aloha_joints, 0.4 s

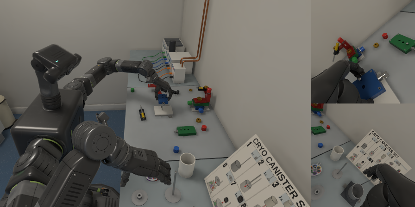R joints 124 76 -70 120 -82 95 -144, 382 -306 268, 0 0 -100, 98 20 0, 96, tips 15 -12 123, 21 106 124, 4 106 125, -13 107 122, -28 104 102. L joints 101 73 -82 111 73 -71 39, 512 345 107, 0 -1 -100, -100 2 -1, 52, tips 15 -12 125, 24 -80 125, 7 -80 125, -10 -43 56, -22 -42 51. Torso joints 209. Base. Camera 382 -626 746, 7 82 -57, 100 -8 2
[1.768, 1.275, -1.427, 1.930, 1.275, -1.234, 0.675, 0.55, 0.015, -0.012, 0.125, 0.024, -0.080, 0.125, 0.007, -0.080, 0.125, -0.010, -0.043, 0.056, -0.022, -0.042, 0.051, 2.168, 1.318, -1.225, 2.092, -1.425, 1.665, -2.520, 1.00, 0.015, -0.012, 0.123, 0.021, 0.106, 0.124, 0.004, 0.106, 0.125, -0.013, 0.107, 0.122, -0.028, 0.104, 0.102, 0.209, 0.000, 0.000, 0.000]

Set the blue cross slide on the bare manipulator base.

[1.754, 1.274, -1.434, 1.928, 1.247, -1.234, 0.705, 0.39, 0.017, -0.037, 0.121, 0.023, -0.068, 0.124, 0.006, -0.067, 0.122, -0.011, -0.044, 0.055, -0.022, -0.042, 0.050, 2.168, 1.319, -1.225, 2.092, -1.425, 1.665, -2.520, 1.00, 0.015, -0.012, 0.123, 0.021, 0.106, 0.124, 0.004, 0.106, 0.125, -0.013, 0.107, 0.122, -0.028, 0.104, 0.102, 0.209, 0.000, 0.000, 0.000]
